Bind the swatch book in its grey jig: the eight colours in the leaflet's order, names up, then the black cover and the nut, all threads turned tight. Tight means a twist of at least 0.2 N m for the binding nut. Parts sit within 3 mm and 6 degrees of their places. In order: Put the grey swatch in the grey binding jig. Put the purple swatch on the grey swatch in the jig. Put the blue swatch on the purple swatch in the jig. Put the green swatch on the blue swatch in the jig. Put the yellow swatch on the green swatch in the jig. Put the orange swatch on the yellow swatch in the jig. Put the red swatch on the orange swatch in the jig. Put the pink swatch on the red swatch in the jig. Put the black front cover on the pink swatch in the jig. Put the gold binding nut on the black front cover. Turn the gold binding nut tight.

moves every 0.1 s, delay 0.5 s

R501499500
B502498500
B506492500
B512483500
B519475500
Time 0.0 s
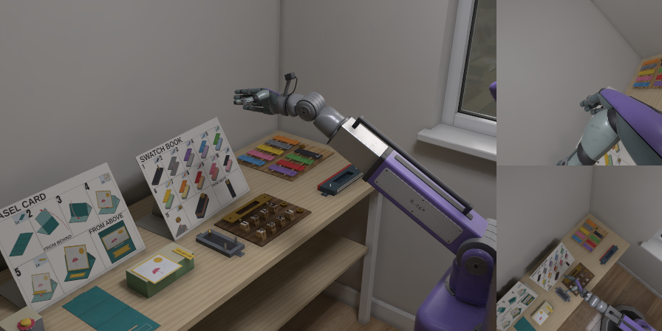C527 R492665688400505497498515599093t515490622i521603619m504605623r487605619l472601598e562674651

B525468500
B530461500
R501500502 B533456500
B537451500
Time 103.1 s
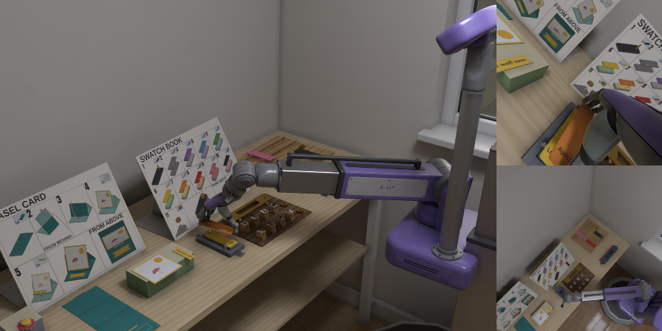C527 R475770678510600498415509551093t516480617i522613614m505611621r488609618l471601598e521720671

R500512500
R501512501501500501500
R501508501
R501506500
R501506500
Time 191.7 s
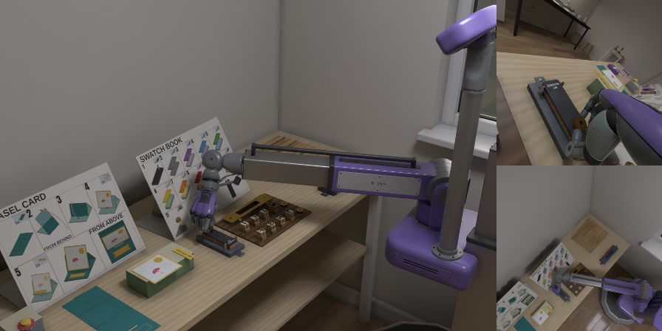C527 R467779686500600499475499403007t517529604i518566606m507536586r491531578l482532570e496730711

R502498501500542500500m500498496r500499496l501499496
R502498501500550501500t501503499m500499496r500499496l501499496
R502498501500553501500m500499496r500499496l501500497
R503499500501554501500m500499496r500499496l501500498
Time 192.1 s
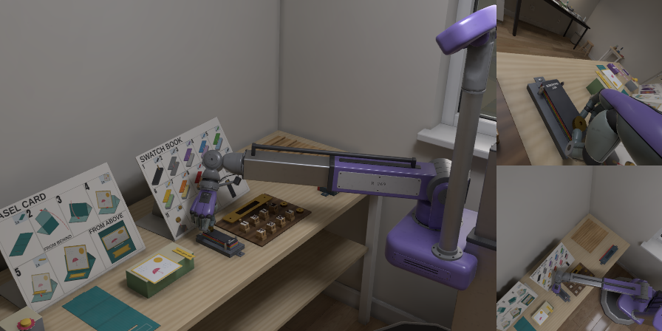C527 R467779686500600499474499403006t518529603i518565605m507535585r491531577l482532569e496730711

R503499500501554501500m500499496r500499496l500501498
R502499500501554501500
R502499500501554501500
R502499499501554501500m500501498r500500497
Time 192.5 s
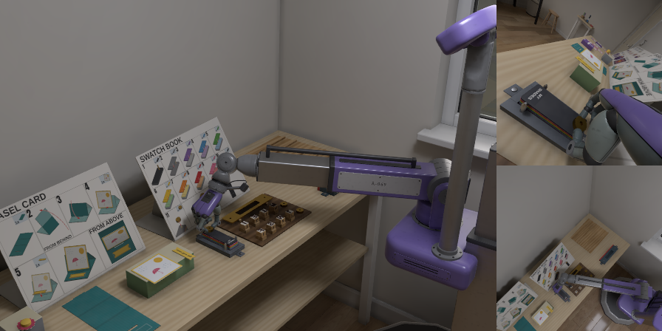C527 R467779686501600499428500431004t517530604i518564605m507533579r492529572l483530563e510730706

R502499499501553501500
R502499499501554501500
R501499499502555500500
R501499499502554499500
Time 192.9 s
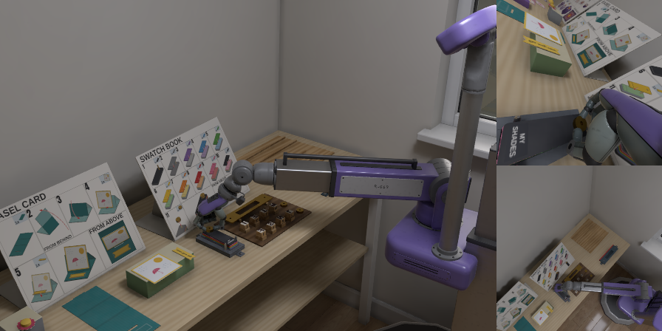C527 R468779686501600499400501498003t517531604i518565605m507532575r492528568l483531559e521730691

R501498499501553499500
R501498500501554500500
R500499499501555500500
R500499499501549499500
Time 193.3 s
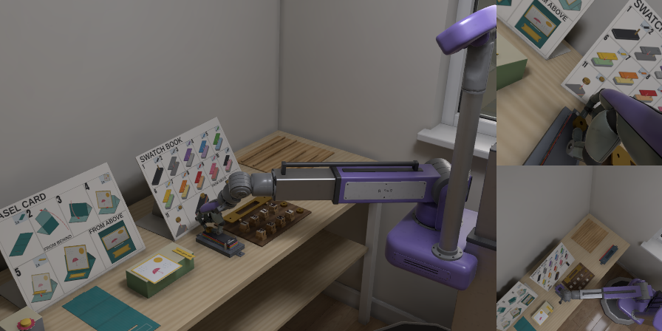C527 R468779686499600499426500567003t518531604i518565605m507533573r492528567l483531559e517730674

R500498500500538498500
R501498500500524499500t500501499i500498499r500500499
R501498500500512499500t501500500i501500500r500500501l499500500
R501499500t500499500i500501500r499500500l499500500
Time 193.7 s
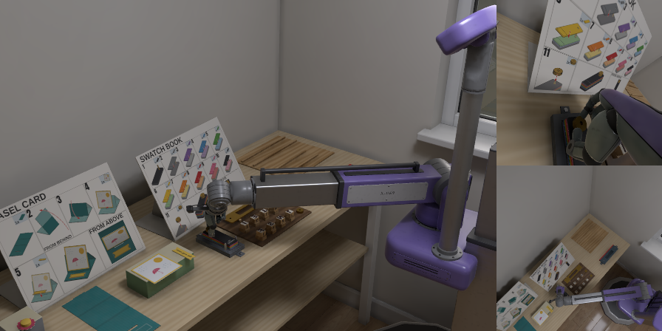C527 R468779685499600500492500600003t518531604i518565605m507533573r492528567l483531559e500730663

Rr500500499l501500500
Rt500498500i499501500r500500499l501500500
Rt500498500
Rt500495500i500505500m500500501r500500501l500500501
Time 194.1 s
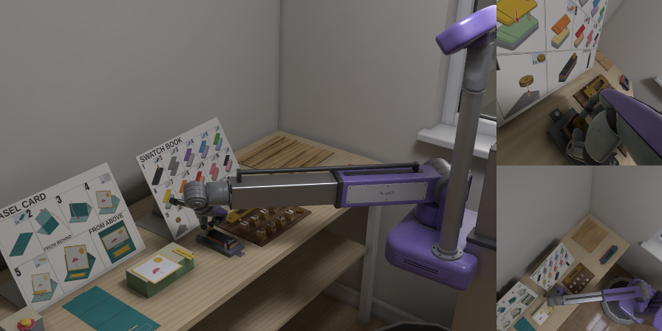C527 R468779685500600501545499589003t517531604i518565605m507533573r492528567l483531559e484730662

Ri499506500m500501507r500501505l500500502
Ri499505500m500502510r500502506l500499506
Ri499501500m500503509r499502508l500501507
Rm500502507l500501507
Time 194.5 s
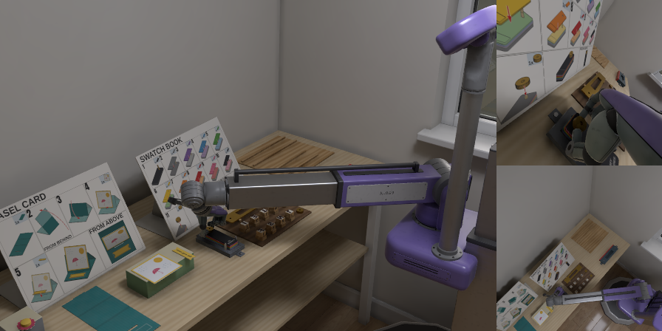C527 R468779685501600501548499588006t517529604i518567605m507533573r492528567l483531558e483730663

Ri500499500m500501503r500501504l500502506
Rm499501503r500501502l500501502
Rl500501502
Rl500500502
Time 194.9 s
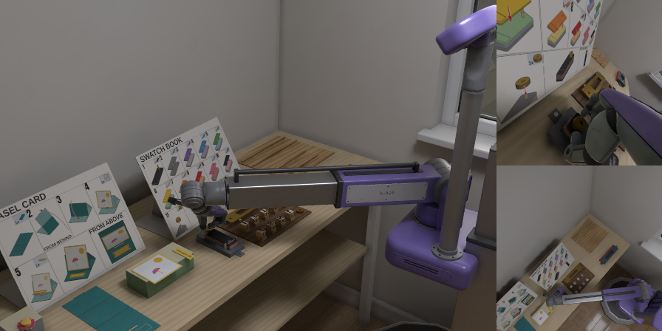C527 R468779685501600501548499588014t517524604i517572605m507534581r492530572l483530563e483730663

R501498501500498500500
R501498501500489500500
R501497501500478501500
R502497501500464501500
R502497501500453500500
